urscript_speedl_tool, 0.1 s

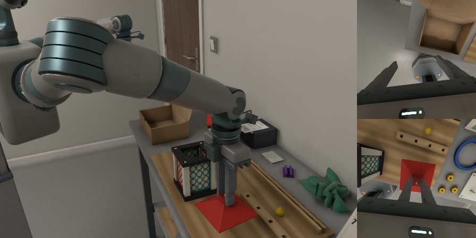R 94 501 629, 0 100 0, 45 0 -89, 25. L -255 395 1375, 0 100 0, 64 0 -77, 128. Base. Camera 633, -2 40 91, 100 5 0

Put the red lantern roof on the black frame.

speedl(in_tool([0.024, -0.181, -0.150, -0.01, -0.02, 0.13]), a=5) # right
rq_move(224) # right
speedl(in_tool([0.000, 0.000, 0.000, 0.00, 0.00, 0.00]), a=5) # left
rq_move(0) # left
set_base([0.000, 0.000, 0.00])
